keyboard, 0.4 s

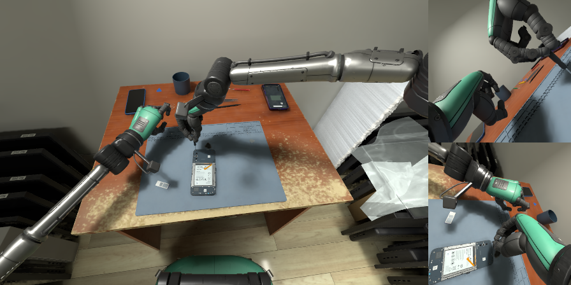R -63 413 332, 9 98 -16, -81 17 56, 0, tips 16 37 124, 21 50 122, 4 48 119, -9 33 67, -19 34 62. L -160 433 430, 24 63 73, -37 76 -53, 10, tips 17 -29 107, 18 -65 108, 7 -44 74, -10 -41 65, -21 -40 59. Base. Head 0 44. Camera 1258, 0 80 60, 100 0 0

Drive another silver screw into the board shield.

R> r3 w1 q10 L> x1
